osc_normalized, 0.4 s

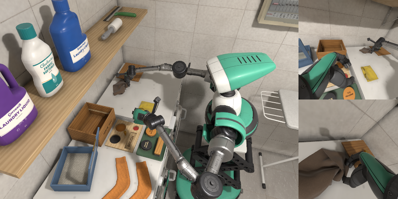R 753 -277 16, 1 -1 -100, 57 -82 2, 35, tips 15 22 124, 24 72 125, 6 72 125, -10 40 66, -21 39 60. L 481 156 211, 1 -71 -71, -100 -1 -1, 36, tips 15 -22 124, 24 -72 125, 6 -72 126, -10 -40 66, -22 -39 59. Base. Camera 243 861 1043, 20 -69 -70, -96 -28 0

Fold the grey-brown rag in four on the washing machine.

[0.000, 0.000, -0.020, 0.000, 0.000, 0.000, 0.26, 0.000, 0.000, 0.000, 0.000, 0.000, 0.000, 0.000, 0.000, 0.000, 0.000, 0.000, 0.000, 0.000, 0.000, 0.000, 0.000, 0.000, 0.000, 0.000, 0.000, 0.000, 0.26, 0.000, 0.000, 0.000, 0.000, 0.000, 0.000, 0.000, 0.000, 0.000, 0.000, 0.000, 0.000, 0.000, 0.000, 0.000, 0.000, 0.000, 0.000]
